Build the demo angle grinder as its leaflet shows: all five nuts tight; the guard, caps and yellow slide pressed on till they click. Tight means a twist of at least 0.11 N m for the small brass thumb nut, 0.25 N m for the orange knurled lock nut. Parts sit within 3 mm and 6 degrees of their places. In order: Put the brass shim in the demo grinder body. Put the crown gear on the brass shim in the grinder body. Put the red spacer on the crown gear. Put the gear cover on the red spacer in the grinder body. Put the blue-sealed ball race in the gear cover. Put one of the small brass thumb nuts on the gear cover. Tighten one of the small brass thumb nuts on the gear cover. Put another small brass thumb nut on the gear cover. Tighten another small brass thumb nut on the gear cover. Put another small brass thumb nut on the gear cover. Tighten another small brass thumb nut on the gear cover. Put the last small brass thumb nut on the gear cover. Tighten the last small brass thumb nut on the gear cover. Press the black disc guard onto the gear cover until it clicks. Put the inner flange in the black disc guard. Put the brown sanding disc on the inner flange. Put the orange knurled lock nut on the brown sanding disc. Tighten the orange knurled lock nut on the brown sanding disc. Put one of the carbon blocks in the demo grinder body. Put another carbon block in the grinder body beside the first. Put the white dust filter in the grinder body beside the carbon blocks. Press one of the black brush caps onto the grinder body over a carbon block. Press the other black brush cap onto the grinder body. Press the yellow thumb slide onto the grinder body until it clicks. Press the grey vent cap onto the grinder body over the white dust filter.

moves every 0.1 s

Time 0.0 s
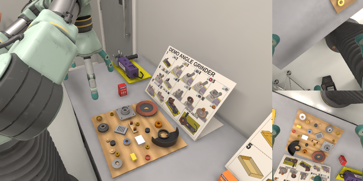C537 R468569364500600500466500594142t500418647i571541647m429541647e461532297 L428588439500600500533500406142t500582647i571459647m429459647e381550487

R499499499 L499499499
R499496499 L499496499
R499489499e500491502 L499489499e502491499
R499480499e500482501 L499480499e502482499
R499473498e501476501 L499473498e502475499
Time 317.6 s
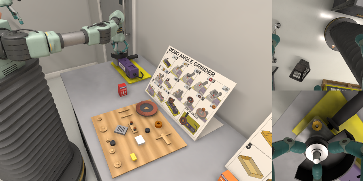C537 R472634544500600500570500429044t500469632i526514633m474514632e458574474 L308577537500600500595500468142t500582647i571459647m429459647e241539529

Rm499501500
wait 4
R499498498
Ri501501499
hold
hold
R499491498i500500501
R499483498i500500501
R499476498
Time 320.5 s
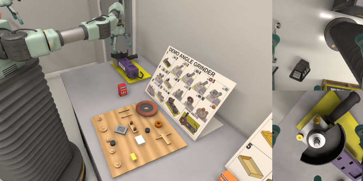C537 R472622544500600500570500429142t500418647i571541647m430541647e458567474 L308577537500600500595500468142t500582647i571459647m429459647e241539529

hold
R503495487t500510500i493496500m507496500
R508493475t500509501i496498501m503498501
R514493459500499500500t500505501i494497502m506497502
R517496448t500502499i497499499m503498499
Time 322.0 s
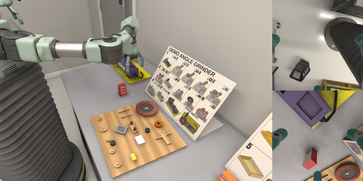C537 R496627479500600500572500431118t500432647i558533648m443533647e477569413 L308577537500600500595500468142t500582647i571459647m429459647e242539529

R519510442
R519510443500499500500
R519511442
R519512442
R519514443
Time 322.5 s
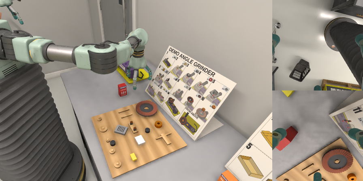C537 R505633452500600500573500432123t500430647i560535647m440535646e473567392 L308577537500600500595500468142t500582647i571459647m429459647e242539529

R519515444500499500500
R518517445
R517520447
R515522454
R512522463e496503490
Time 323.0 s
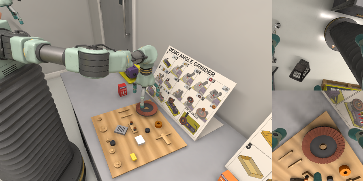C537 R514643429500600500574501432123t500430647i560535647m440535646e468564379 L308577537500600500595500468142t500582647i571459647m429459647e242539529

R507520476
R503517486
R501510494
hold
R499499500500499499500
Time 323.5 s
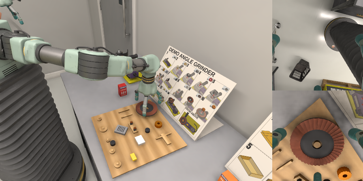C537 R516649424500600500574500432123t500430647i560535647m440535646e468565378 L308577537500600500595500468142t500582647i571459647m429459647e242539529

hold
hold
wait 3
R498498500
hold
hold
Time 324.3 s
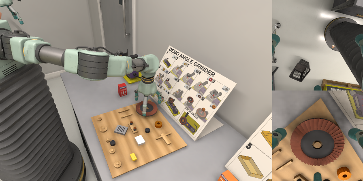C537 R516649424500600500574500433123t500430647i560535647m440535646e468565378 L308577537500600500595500468142t500582647i571459647m429459647e242539529

hold
R499504500
R499509500
R499511500
R499509499
R499507499
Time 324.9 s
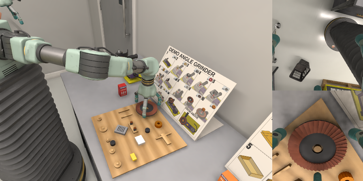C537 R516653424500600500574500433123t500430647i560535647m440535646e468566379 L308577537500600500595500468142t500582647i571459647m429459647e242539529

R498504499
R498501500500500500500
hold
R499499499
Rt500507500i497498500m504498500
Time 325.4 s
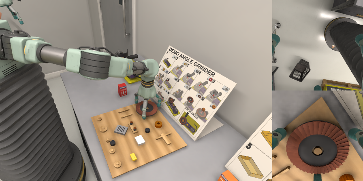C537 R516654424500600500574500433123t500430647i560535647m440535646e469566380 L308577537500600500595500468142t500582647i571459647m429459647e242539529

Ri496498500m505497500
Ri496498500m505497500
Ri496498500m505497500
Ri496497500m505497500
Rt500501500i496497500m505497500
Rt500498500i499499500m502499500
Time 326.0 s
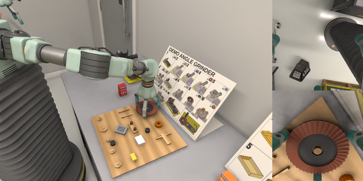C537 R516654424500600500574500433110t500436647i555531646m446531646e469566380 L308577537500600500595500468142t500582647i571459647m429459647e242539529

R499495500t500503501i495498501m506497501
R499492500t500507501i490495501m510494501
R499488499t500510501i487493501m513493501
R498486499
R498484499
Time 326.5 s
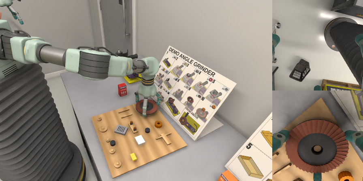C537 R516651424500600500574500433107t500437647i553530647m448530647e468565379 L308577537500600500595500468142t500582647i571459647m429459647e242539529

R499484499
R499488499
R499493500
hold
hold
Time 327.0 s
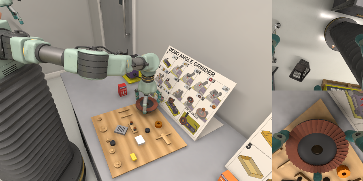C537 R516647424500600500574500433107t500437647i553530647m448530647e468564378 L308577537500600500595500468142t500582647i571459647m429459647e242539529

hold
R496488506499498500500
R493477515499496500500
R488471530499493500500
R484471542498492501500
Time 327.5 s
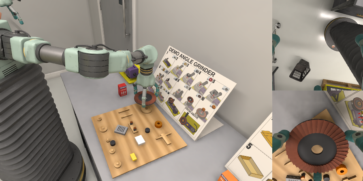C537 R513640431500600499578499438107t500437647i553530647m448530647e468564379 L308577537500600500595500468142t500582647i571459647m429459647e242539529

R480474552497491501500
R479477555497491500500
R479481556498491500500
R479483556498491500500
R478484557498490500500
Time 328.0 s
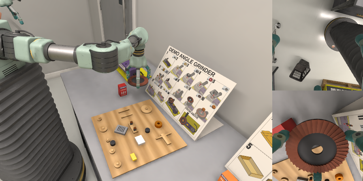C537 R504631457500600494587497450107t500437647i553530647m448530647e474567394 L308577537500600500595500468142t500582647i571459647m429459647e242539529

R478485557498490500500e511510551
R478486558498490500500e509507554
R478487558497491500500e506502558
R477488558497491499500e502503560
R477488558498491499500e499501561
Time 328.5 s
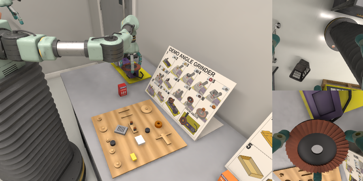C537 R494625485501600490593495464107t500437647i554530647m448530647e477570419 L308577537500600500595500468142t500582647i571459647m429459647e241539529

R478489557498490499500
R478490557498490499500
R478491557498490499500
R477492558498491499500
R477492558498491499500
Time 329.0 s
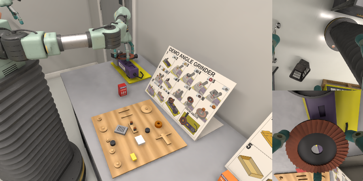C537 R484622512504599487598493480107t500437647i554530647m448530647e473568447 L308577537500600500595500468142t500582647i571459647m429459647e242538529

R477493558498490499500
R477494557498490499500
R478496556499491499500
R480498550499492499500
R484501542499493498500
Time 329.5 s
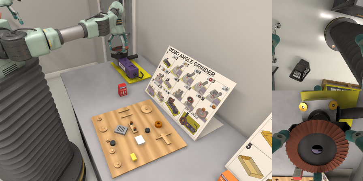C537 R474621538507599484600492494107t500437647i554530647m448530647e457565476 L308577537500600500595500468142t500582647i571459647m429459647e241538529

R489505528499495498500
R493508516500496499500
R497507505
hold
hold
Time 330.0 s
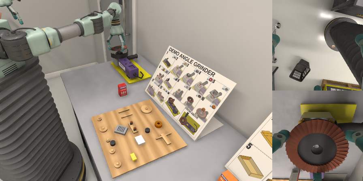C537 R472624545509598484600491499107t500437647i554530647m448530647e447566486 L308577537500600500595500468142t500582647i571459647m429459647e241538529

hold
hold
hold
hold
R498499496
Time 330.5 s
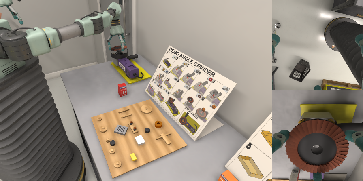C537 R472624545509598484600491499107t500437647i554530647m448530647e448566486 L308577537500600500595500468142t500582647i571459647m429459647e241538529

hold
hold
R499498497
Ri488492500
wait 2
R499500498
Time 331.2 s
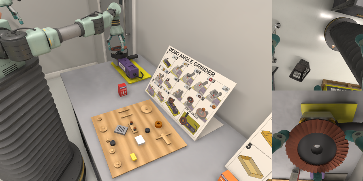C537 R472624544509598484600491499107t500436647i554530647m448530647e448566485 L308577537500600500595500468142t500582647i571459647m429459647e241538529

R499502498
R499505498
R499507498
R499508498
R499507498
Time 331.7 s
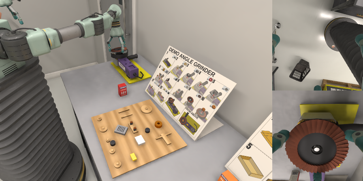C537 R472627545509598484600491499107t500436647i554530647m448530647e448568485 L308577537500600500595500468142t500582647i571459647m429459647e241538529

R499505498
R499503498
R498502497
R498501497t500507500i491495500m508495500
Rt500502500i497498500m503498500
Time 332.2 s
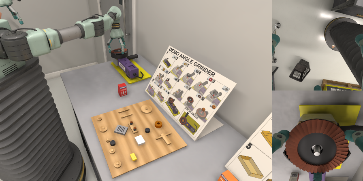C537 R472629545509598484600491499107t500436647i554530647m448530647e448569485 L308577537500600500595500468142t500582647i571459647m429459647e241538529

Rt500499500i501500500m499500500
R499500498t500498500i501501500m498501500
Rt500497500i502502500m497502500
Rt500496500i503502500m496502500
Rt500495500i505503500m492505500
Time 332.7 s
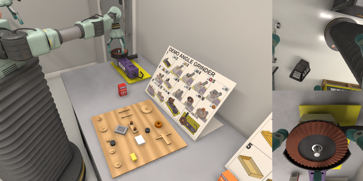C537 R472630545509598484600491499114t500432647i557532647m445531647e448569485 L308577537500600500595500468142t500582647i571459647m429459647e241538529

Rt500497500i504503500m492505500
Rm496503500
Rm499500500
R499498498m501499500
R499494497i500501500
R499489497
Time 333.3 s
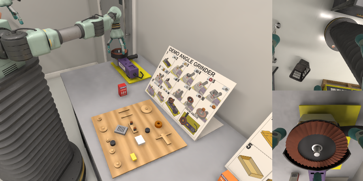C537 R472629545509598484600491499124t500429647i560534647m439535647e448569485 L308577537500600500595500468142t500582647i571459647m429459647e241538529

R500487497504500502500
R500488497509500505500
R500489496512500507500
R500490496512500507500
R500492497508501504500
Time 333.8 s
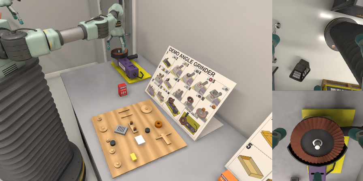C537 R472624544502600497600498498124t500429647i560535647m439535647e456568477 L308577537500600500595500468142t500582647i571459647m429459647e241538529

Re502506498 Le503500501
hold
hold
hold
hold
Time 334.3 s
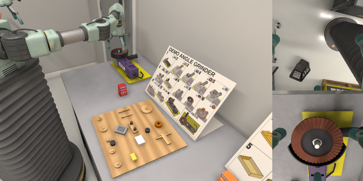C537 R472624544500600500600500497124t500429647i560535647m439535647e458570475 L308577537500600500595500468142t500582647i571459647m429459647e242538529

hold
R504495486500501500500t500508500i493496500m507496500
R508493473500502500500t500512500i490494500m510494500
R515493457500504500500i490494500m510494500
R519496446500505501500t500507500i490494500m510494500
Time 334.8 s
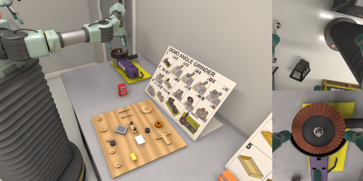C537 R475622536501600500600499495104t500440647i552530647m448530647e464569466 L308577537500600500595500468142t500582647i571459647m429459647e241538529

R522499440500505501500t500504500i490494500m510494500
R522500439500505501500t500504500i490494500m510494500
R521502439500505500500t500506500i490494500m510494500
R521502440500506500500t500508500i490494500m510494500
R521503440500505500500t500509500i490494500m511494500
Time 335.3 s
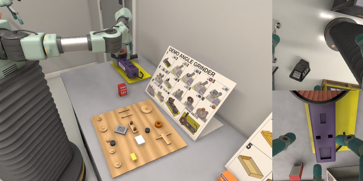C537 R485623511500600500599500487079t500447647i539522647m461522647e475571438 L308577537500600500595500468142t500582647i571459647m429459647e241538529

R521503440500505500500t500510500i489494500m511494500
R521504439500505500500t500512500i495497500m505497500
R521505439499506500500t500512500i495497500m505497500
R521505440499506501500t500512500
R521505440499506501500t500503499i493496499m507496499
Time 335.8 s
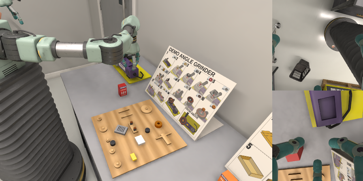C537 R497626480500600500597500477048t500466647i527516647m473515647e477570412 L308577537500600500595500468142t500582647i571459647m429459647e241539529

R521506440500505500500t500503500i499499500m501500500
R521506440500505500500t500502500
R521507440500505500500t500503500
R521507440500506500500i501501500
R521508440500506500500
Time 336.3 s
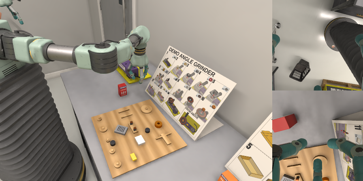C537 R507629452500600500595500469044t500470647i526515647m474515647e473566390 L308577537500600500595500468142t500582647i571459647m429459647e242539529

R521509441500506500500
R521510441500505499500
R521511441500505499500
R521511441500505500500
R520513441500505500500
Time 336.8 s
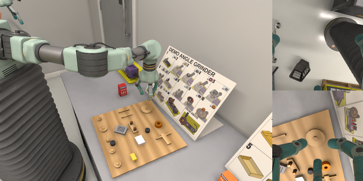C537 R518635425500600500592500461044t500470647i526515647m474515647e467562377 L308577537500600500595500468142t500582647i571459647m429459647e242539529

R520515442499506500500e494501489
R519517444499506499500e496504492
R517518451500505499500e500507497
R514519460500504499500e501509500
R509519473500503500500e504508506
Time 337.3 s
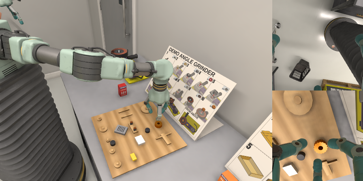C537 R527644400500600500588500453044t500470647i526515647m474515647e465564373 L308577537500600500595500468142t500582647i571459647m429459647e242539529

R504516484e503505506
R501510492e502504504
hold
hold
hold
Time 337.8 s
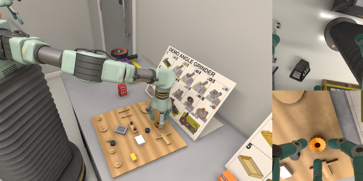C537 R529649396500600500588500452044t500470647i526515647m474515647e466565375 L308577537500600500595500468142t500582647i571459647m429459647e241539529

hold
R499498500
R499501500
R499506501
R499510501
R499510501
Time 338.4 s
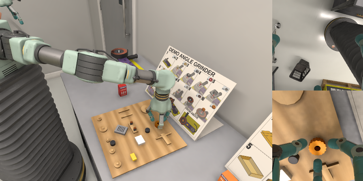C537 R529652397500600500588500452044t500470647i526515647m474515647e467566376 L308577537500600500595500468142t500582647i571459647m429459647e242539529

R498508499
R498505499
R498503499
hold
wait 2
Rt500505500i496497500m505497500
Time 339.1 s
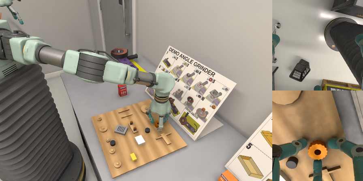C537 R529654397500600500588500452044t500470647i526515647m474515647e467567377 L308577537500600500595500468142t500582647i571459647m429459647e241539529

hold
Rt500505500i496497500m505497500
Rt500505500i495498500m505497500
Rt500505500i495498500m505497500
Rt500501499i499500499m502499499
